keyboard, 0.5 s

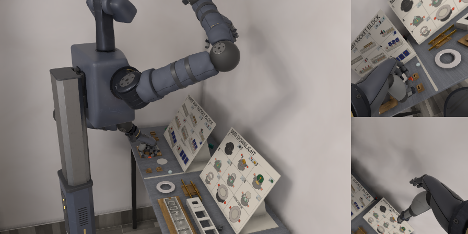R 187 310 1383, 13 99 9, 82 -15 55, 96, tips 15 -12 123, 21 106 124, 4 106 125, -13 107 122, -28 104 102. L -93 912 1454, 7 100 2, -96 7 -28, 3, tips 18 -33 107, 18 -58 108, 7 -45 63, -10 -42 56, -22 -42 51. Base. Camera 1006, 2 43 90, 100 -4 0

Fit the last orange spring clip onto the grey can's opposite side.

L> d10 f3 w24 e2 l1 x3
